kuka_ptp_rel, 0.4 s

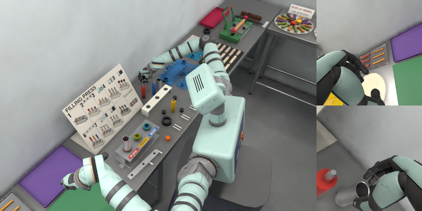R joints 100 89 -104 105 -132 53 -125, 568 -387 85, 0 0 -100, 97 -25 0, 37, tips 12 15 105, 20 64 106, 5 64 105. L joints 52 122 -20 108 127 -83 61, 452 439 335, 0 0 -100, -97 -26 0, 21, tips 14 -16 90, 14 -62 92, 5 -37 63. Torso joints 180. Base. Camera 59 691 1181, 24 -62 -75, -93 -36 0

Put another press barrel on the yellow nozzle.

R: PTP_REL {A1 -2.51, A2 -1.14, A3 -0.10, A4 -0.41, A5 -2.56, A6 -1.80, A7 3.25}
R: GRIP(30.4)
R: SET_thumb({thumb_x 0.1, thumb_y -2.0, thumb_z -0.9})
R: SET_index({index_x 0.0, index_y -0.7, index_z 0.1})
R: SET_middle({middle_x 0.0, middle_y -0.7, middle_z 0.0})
L: PTP_REL {A1 0.06, A2 0.08, A3 -0.09, A4 0.04, A5 0.03, A6 0.07, A7 -0.03}
L: GRIP(20.6)
